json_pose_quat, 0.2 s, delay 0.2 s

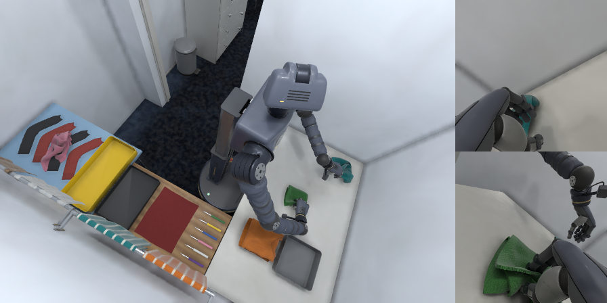R 460 -28 805, -5 37 -93, -14 92 38, 8, tips 15 30 125, 22 54 127, 4 52 127, -13 49 122, -28 49 110. L 574 232 888, 24 8 -97, -92 -31 -26, 28, tips 15 -25 125, 21 -69 125, 4 -68 125, -12 -68 122, -27 -71 109. Base. Camera 48 -497 2085, -10 38 -92, 85 51 12
{"right": {"position": [0.460, -0.028, 0.805], "rotation": [0.011, 0.072, -0.979, -0.192], "gripper": 0.008, "thumb": [0.015, 0.030, 0.125], "index": [0.022, 0.054, 0.127], "middle": [0.004, 0.052, 0.127], "ring": [-0.013, 0.049, 0.122], "little": [-0.028, 0.049, 0.110]}, "left": {"position": [0.574, 0.232, 0.888], "rotation": [0.105, -0.805, 0.578, -0.076], "gripper": 0.028, "thumb": [0.015, -0.025, 0.125], "index": [0.021, -0.069, 0.125], "middle": [0.004, -0.068, 0.125], "ring": [-0.012, -0.068, 0.122], "little": [-0.027, -0.071, 0.109]}, "base": [0.000, 0.000, 0.000]}

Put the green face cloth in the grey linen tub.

{"right": {"position": [0.458, -0.028, 0.819], "rotation": [0.011, 0.068, -0.979, -0.191], "gripper": 0.000, "thumb": [0.022, 0.081, 0.097], "index": [0.018, 0.023, 0.111], "middle": [0.006, 0.034, 0.117], "ring": [-0.012, 0.047, 0.121]}, "left": {"position": [0.574, 0.232, 0.887], "thumb": [0.015, -0.025, 0.124], "index": [0.021, -0.068, 0.125], "ring": [-0.013, -0.068, 0.122], "little": [-0.028, -0.070, 0.109]}}
